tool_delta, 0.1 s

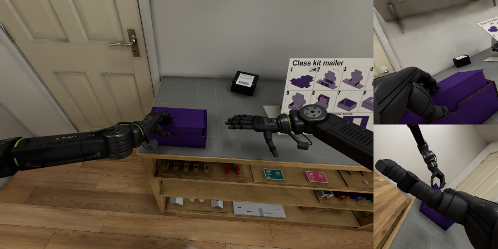R 206 450 365, -46 88 8, -87 -47 15, 81, tips 102 1 26, 22 120 81, 3 129 86, -15 122 82, -32 104 71. L -64 422 394, 48 81 34, -16 46 -87, 37, tips 13 -15 105, 18 -64 105, 3 -65 105, -10 -66 102, -23 -66 92. Base. Head 6 46. Camera 530, 0 72 69, 100 0 0

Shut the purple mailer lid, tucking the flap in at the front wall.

R500500500500500500500t500499501i500500500m500500500r500500500l500500500 L499501501494499499500t500500500i500500500m500500500r500502500l500500500 B500500500
